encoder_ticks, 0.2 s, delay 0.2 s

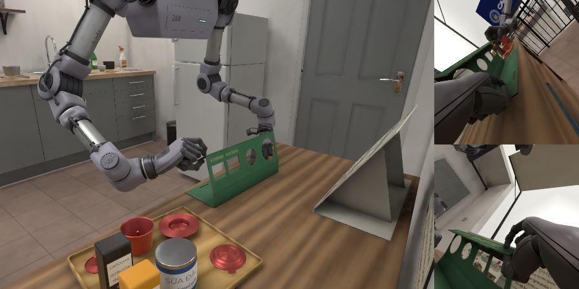R joints -25 27 89 153 -64 -128, 314 -185 129, 59 73 -36, 25 25 93, 0, tips 13 38 110, 22 59 110, 5 45 62, -12 43 56, -28 40 51. L joints -22 7 104 64 -61 -99, 309 150 -8, 34 -23 -91, -21 93 -31, 0, tips 33 -78 95, 27 -112 121, 5 -40 64, -11 -38 59, -27 -36 55. Torso joints 573. Base. Camera 789 -737 435, -58 74 -34, 78 63 3
1767,2360,3059,3783,1316,597,0,13,38,110,22,59,110,5,45,62,-12,43,56,-28,40,51,1797,2133,3229,2776,1359,920,0,33,-78,95,27,-112,121,5,-40,64,-11,-38,59,-27,-36,55,573,0,0,2048

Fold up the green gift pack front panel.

1765,2359,3042,3773,1302,588,0,17,46,104,21,46,105,5,45,62,-12,43,56,-28,40,51,1796,2110,3224,2709,1361,926,0,33,-78,95,24,-79,126,5,-40,64,-11,-38,58,-27,-37,55,572,0,0,2048
